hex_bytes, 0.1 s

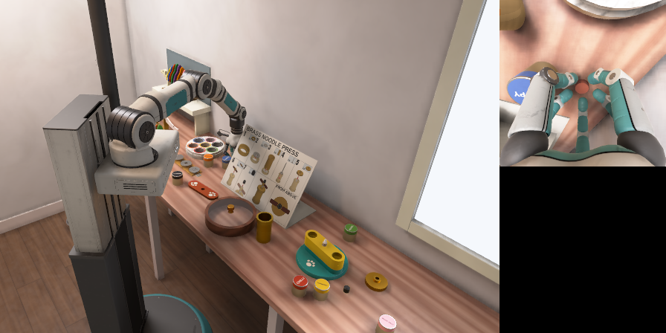R -33 980 1682, 0 100 0, 98 0 20, 37, tips 0 -26 147, 25 -8 146, 16 21 147, -15 21 147, -25 -8 147. Base. Camera 1004, 2 52 85, 100 -4 0

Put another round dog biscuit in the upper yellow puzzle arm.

7FC80680D800800800C3F800800800800800800800800800800800800800800800800800800
